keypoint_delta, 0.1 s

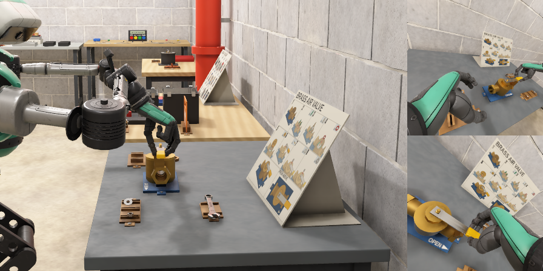R -111 414 1775, -1 100 -4, 100 1 8, 17, tips 15 29 124, 24 61 125, 6 61 125, -10 43 56, -22 42 50. L -222 362 2129, 0 59 -80, -100 -1 -1, 67, tips 15 -6 124, 23 -87 125, 6 -88 125, -10 -41 66, -21 -39 59. Base. Camera 534, 0 20 98, 100 0 0

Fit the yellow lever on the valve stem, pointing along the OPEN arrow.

R501502502514501501486501499t501511497i499494498m500495498r500499500l500500500 L500500500t500500500i500500500m500500500r500500499l500500499 B500500500
